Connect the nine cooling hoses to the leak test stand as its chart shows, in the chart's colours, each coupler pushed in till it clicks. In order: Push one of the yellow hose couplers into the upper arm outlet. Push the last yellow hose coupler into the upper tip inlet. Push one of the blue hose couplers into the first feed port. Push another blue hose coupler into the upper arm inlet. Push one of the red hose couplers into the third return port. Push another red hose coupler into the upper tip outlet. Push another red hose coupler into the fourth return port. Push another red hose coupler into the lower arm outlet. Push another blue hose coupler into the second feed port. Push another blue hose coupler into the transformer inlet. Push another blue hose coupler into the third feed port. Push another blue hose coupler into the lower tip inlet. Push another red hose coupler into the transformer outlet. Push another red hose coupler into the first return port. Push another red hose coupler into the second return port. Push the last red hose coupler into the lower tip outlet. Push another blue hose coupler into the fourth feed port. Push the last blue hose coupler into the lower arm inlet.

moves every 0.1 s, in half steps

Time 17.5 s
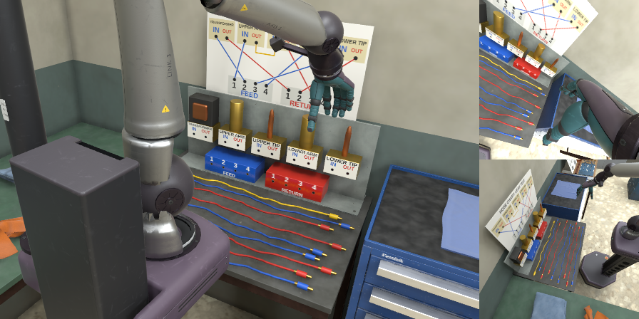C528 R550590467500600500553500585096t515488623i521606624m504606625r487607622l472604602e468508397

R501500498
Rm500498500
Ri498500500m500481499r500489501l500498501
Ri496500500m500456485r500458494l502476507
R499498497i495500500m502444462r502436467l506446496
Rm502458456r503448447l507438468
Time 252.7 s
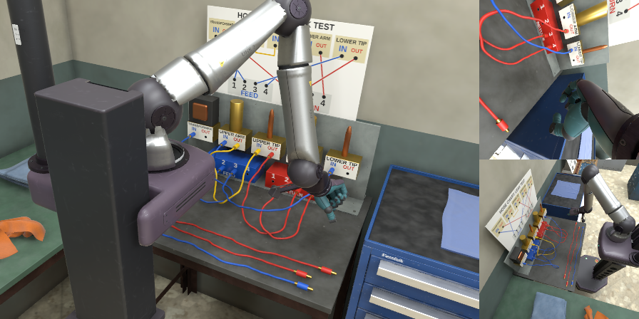C528 R572665476550585487527499596015t518526606i517567608m506544574r490540566l478539559e526536478

R485606419502540505500
R487624441499524502500
R488620461
R488596476
R489570485500502500500
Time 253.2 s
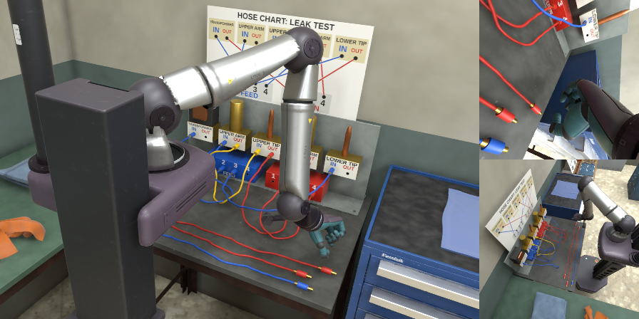C528 R569684465545587478544500590015t518526606i517567608m506544574r490540566l478539559e535556478

R493542491
hold
hold
R498502499
hold
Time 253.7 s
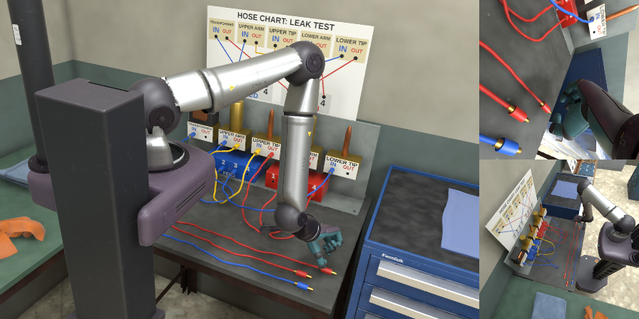C528 R568691464545587478544500590015t518526606i517567608m506544574r490540566l478539559e537562477

hold
hold
R498504499497500492500
R497512501493500484500
R495522502488500476500
R495532502485500468500
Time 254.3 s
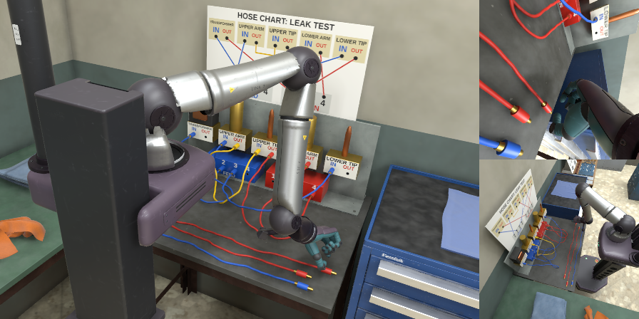C528 R569693464551582475544500590015t518526606i517567608m506544574r490540566l478539559e536566480

R495538502482500465500
R496542500483500466500
R496540499486500471500
R496538499491500479500
R496526499
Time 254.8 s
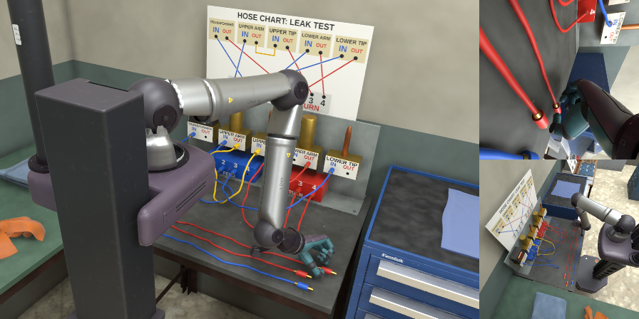C528 R569700464566568468544500590015t518526606i517567608m506544574r490540566l478539559e532581488

hold
R499506497499500497500
R499502497
hold
hold
Rt500504501i500495500
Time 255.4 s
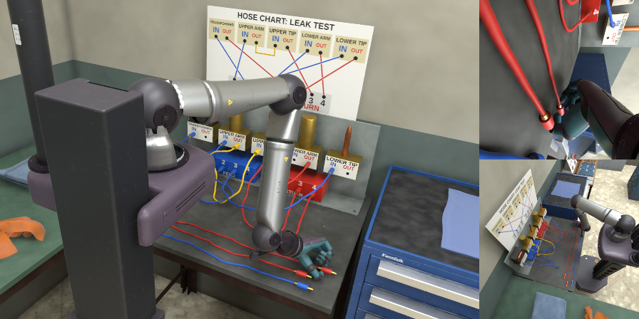C528 R569702464567567467544500590014t517526606i517567608m506544574r490540566l478539559e531584488

hold
Rt500504500i500495500
R498500499t501503500i501495500
Ri501495500
Rt500498500i501495500
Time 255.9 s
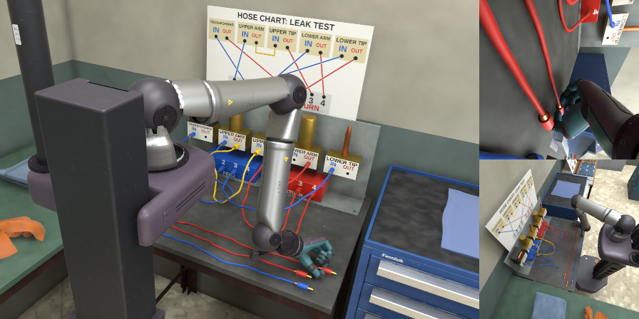C528 R569701464567567467544500590006t517531607i518560608m506544574r490540566l478539559e531584488

Rt500496500i500497500
Rt501506497i501494496m500500499r500500499
Rt502515493i503488492m500500497r500500497l501500497
Rt502521490i503484489
Rt502516492i502485491m500500497r500500497
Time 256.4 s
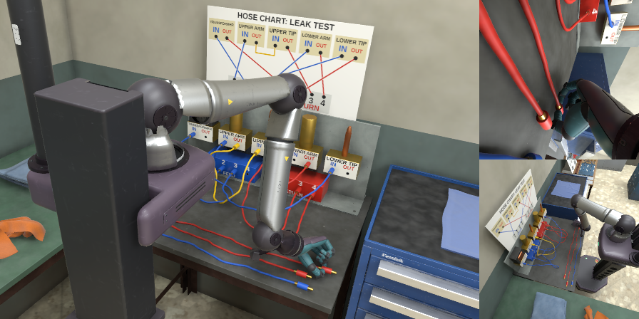C528 R569701464567567468544499590004t518532606i522558607m507544571r491540564l479539557e531584488

Rt502517491i500484490m500500497r500500497l501500498
Rm500500497l500500498
Ri504483488m500500497r500500497l500500498
Rm500500497r499500497l500500498
hold
Rm500500497r500501497l500501498
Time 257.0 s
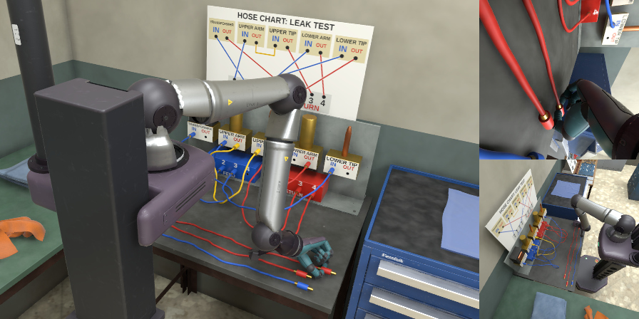C528 R569701464567567467544500590003t518533606i518559608m507544565r490540559l479540553e531584488

hold
hold
R496478505500498500500m500501498r499501499l500501499
R489454511
R482416519500496500500t501514492i503484490r499501499l500501499
R475388525500494500500t500510495i502488493m500501499r500501499l500501499e482392519
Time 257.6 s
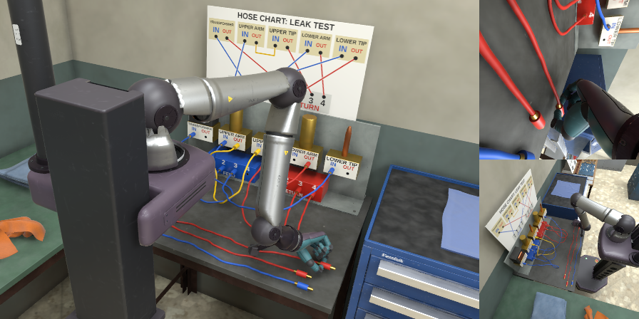C528 R568696465567567468543500590003t519533606i518558607m507545563r490542557l478541551e530579490

R471370529500492500500t499505497i501492496e474372518
R472362534500492500500t500506496i502491495r500502499
R473364547500488500500t500508496i502489494
R478376567499482502500t500510494i503487492r500501500
R487404594499474502500t500512493i503486491m500500501
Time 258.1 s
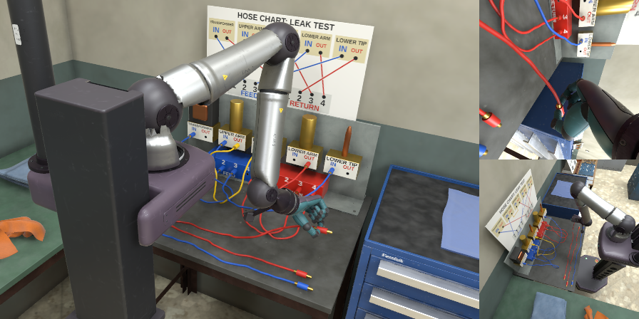C528 R563671474569567473537500593004t518533606i518558608m507546562r490543555l478542550e523553493

R496432614499468504500t500508496i502489494
R502458632499464504500t500505497i502492496
R503474639499460504500
R488484639499458504500i502492495
R468488636499456504500t499506496i501491494
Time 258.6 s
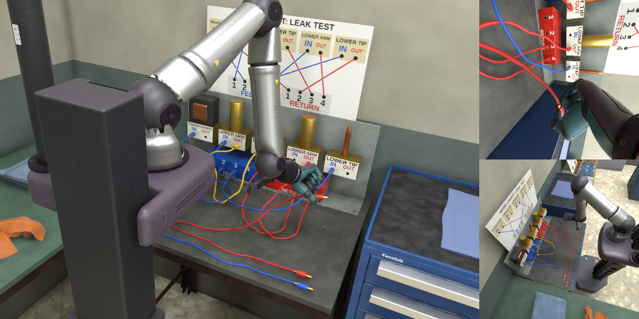C528 R563662499572568488514502599004t518533606i519559608m507546563r490543556l478542550e512539497

R437492626499456504500t500508495i502489493
R415494613500456504500t499506496i501490494e460482519
R397496603500458504500i501491495e458486520
R389498596500458504500t500505497
R386498593499458504500
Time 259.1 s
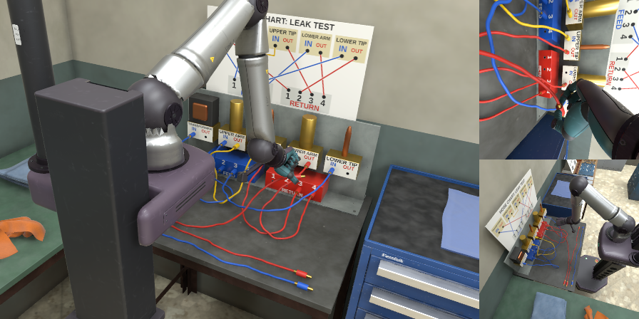C528 R548661522571570509485503599004t518533606i518559608m507546563r490543556l478542550e504536501

R384500592499460504500
R384498592499460504500
R384498592500460504500
R384498592500458504500
R385498590499458504500
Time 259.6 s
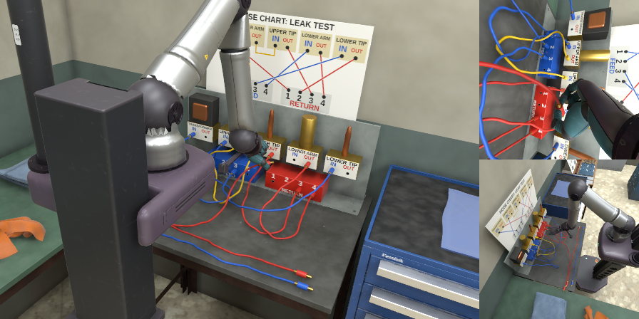C528 R526661541564572526459503591004t518533606i518559608m507546563r490543556l478542550e494534506

R385498590498458506500
R387498591498460506500t500506496i502490494
R387498591498460506500
R386498593499460504500t500508495i503488493
R386498593500460504500t500510494i503487492
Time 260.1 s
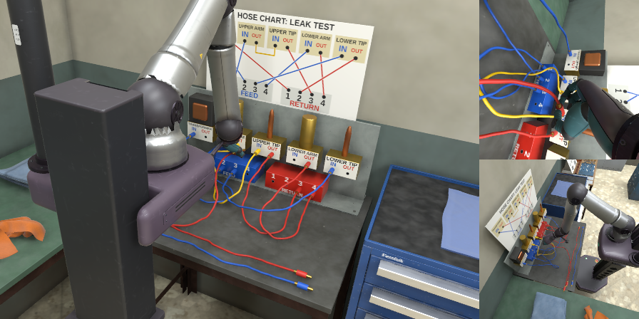C528 R504661560553574541436503577004t518533606i519559608m507546563r490543556l478542550e485533509

R386498593500460504500t500512493i502485491
R387498591500460504500t501513493i499484490
R388498593499458504500t503515493i498484489
R392502595499458504500i500482488
R398510595499460504500t505515492i503482487
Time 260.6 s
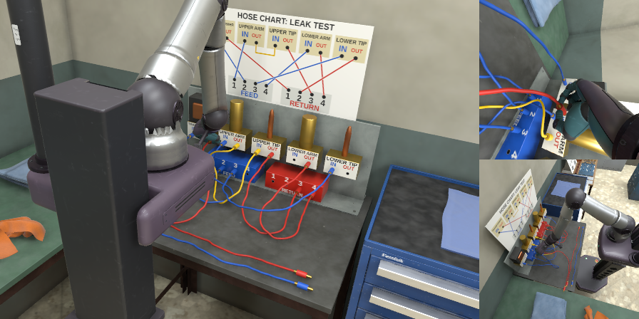C528 R481662580538576553418502557003t516534606i519559608m507546563r490543556l478542550e481536512

R421528591499468504500t504515491
R446542582500476504500
R474548565501484503500
R493544545
R502532529
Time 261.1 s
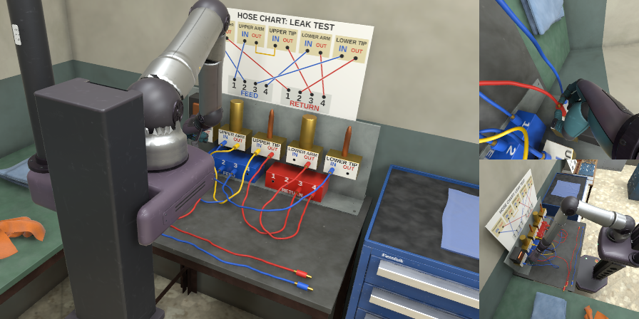C528 R470669596528577558409501542004t518534606i518559608m507546563r490543556l478542550e483548517

R504524517
Rt501511494i503486491m500500499
Rt501507496i502490493r500500499
Rt501505497i502491495
hold
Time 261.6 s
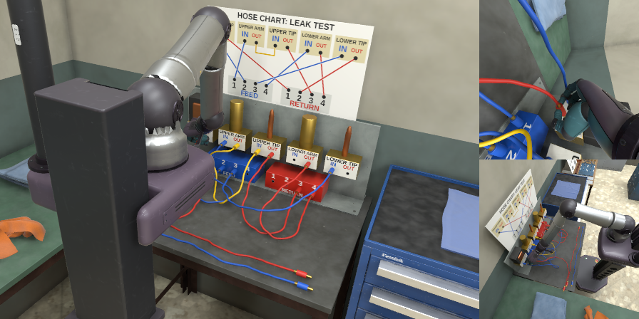C528 R471673598527576559409500542004t518534606i518559608m507546562r490543555l478542550e484552518

hold
hold
hold
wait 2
R503498497
hold
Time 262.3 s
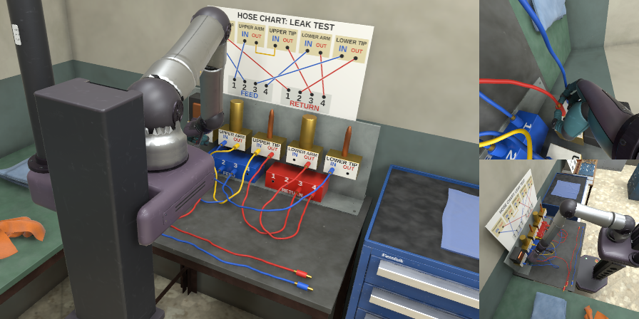C528 R471673598527576559409500542004t518533606i519559608m507546562r490543555l478542550e484552518

hold
R501498496
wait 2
R504496501492498503500
R508496507486496507500e531508493
R511496511486496507500e531508493
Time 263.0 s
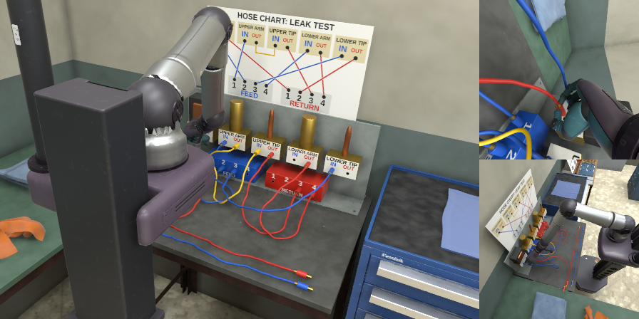C528 R471673598526577558409500541004t518533606i519559608m507546562r490543555l478542550e485553517

R512496509e523510496
R508496507
R505498504
R505498504
R504498506
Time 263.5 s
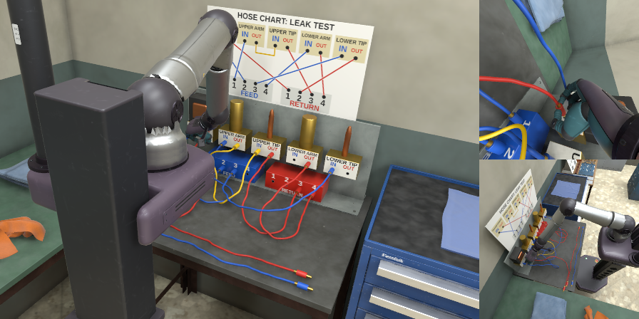C528 R472672600523581554408500540004t518533606i519559608m507546562r490543555l478542550e488554517

R506498507
R504498506
hold
hold
Rt499506497i501490494m500500501r500500501
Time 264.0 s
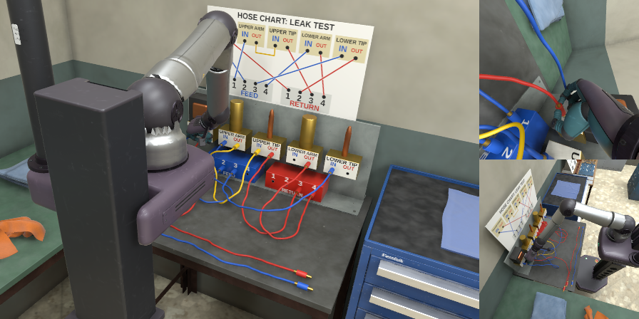C528 R473672601523581554408500540004t519533606i519559608m507546562r490543555l478542550e488555517

Rt500508496i502488493
Rt500510495i503487492
Rt500512494i503485490
R504496501t501516491i504482487
R506496507506498496500t502521487i505478483
